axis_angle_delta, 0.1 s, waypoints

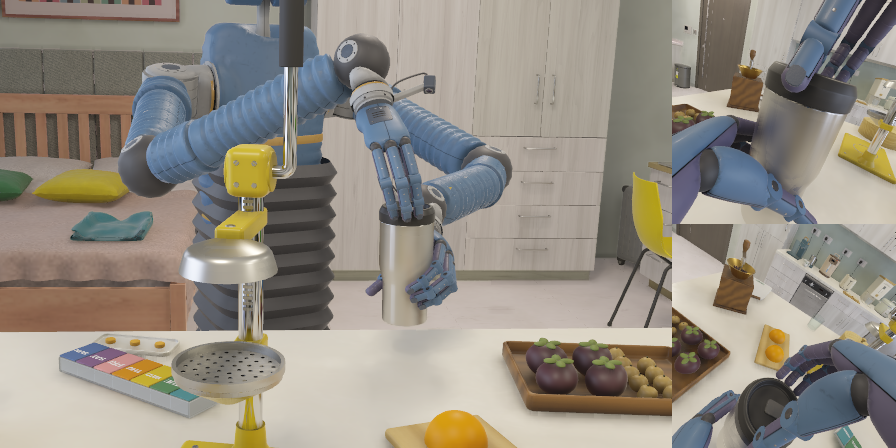R 989 -156 238, 11 21 -97, 92 -40 2, 87, tips 16 -12 142, 23 90 143, 6 91 142, -11 85 137. L 985 -174 112, 32 -82 -48, -94 -31 -11, 67, tips 8 -3 145, 22 -84 142, 6 -86 142, -11 -89 138. Camera 1976 -767 461, -87 44 -22, 44 90 2

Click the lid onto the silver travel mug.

right position: -0.4 -0.9 2.0; rotation: 0.70 -0.71 -0.06 0.3; gripper: 10.6; thumb: 0.0 -1.0 -0.1; index: 0.0 1.2 0.0; middle: 0.0 1.1 0.0; ring: 0.0 1.5 0.0
left position: 0.0 0.0 -2.0; rotation: 0.11 0.04 0.99 0.8; gripper: 5.3; thumb: 0.3 -3.2 0.1; index: 0.0 2.2 -0.3; middle: -0.1 1.3 -0.3; ring: 0.0 0.7 -0.1
